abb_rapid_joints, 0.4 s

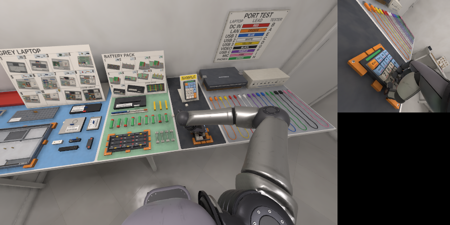R joints 94 48 61 114 -111 -100 161, 413 -217 25, 0 -1 -100, -3 -100 1, 7, tips 14 24 91, 15 50 92, 6 37 56, -8 35 50. Torso joints 755. Base. Head -8 52. Camera 124 -12 621, 61 -8 -79, -14 -99 0
MoveAbsJ [93.9,48.0,60.9,113.9,-111.3,-100.3,160.7], vmax, fine, tool0;
g_MoveTo 6.6;
Set_thumb [14.5,24.0,91.3];
Set_index [15.5,49.7,91.7];
Set_middle [5.6,36.7,55.9];
Set_ring [-8.0,34.8,50.3];
Set_torso [755.0];
Set_base [0.0,0.0,0.0];
Set_head [-8.0,52.1];

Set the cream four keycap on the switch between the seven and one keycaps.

MoveAbsJ [94.9,50.9,61.8,115.2,-110.3,-98.1,158.7], vmax, fine, tool0;
g_MoveTo 8.1;
Set_thumb [14.5,22.5,91.3];
Set_index [15.3,51.3,91.8];
Set_middle [5.6,36.7,55.8];
Set_ring [-8.0,34.8,50.2];
Set_base [0.0,0.1,0.0];
